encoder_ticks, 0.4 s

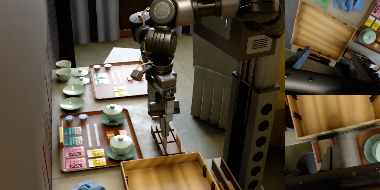R joints 74 -18 -96 66 -62 -14 91, 454 212 111, 7 33 -94, 98 -20 0, 3. L joints 124 38 -131 88 -73 27 134, 564 387 345, 0 0 -100, 0 -100 0, 110. Torso joints 805. Base. Camera 1005 1289 949, -34 -80 -49, -92 39 0
2893,1843,954,2803,1340,1884,3083,3,3461,2482,562,3050,1217,2353,3577,110,805,0,0,2048

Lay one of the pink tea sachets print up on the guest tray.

2922,2010,1004,3037,1278,1877,3152,4,3461,2481,562,3050,1217,2353,3578,110,805,0,0,2048
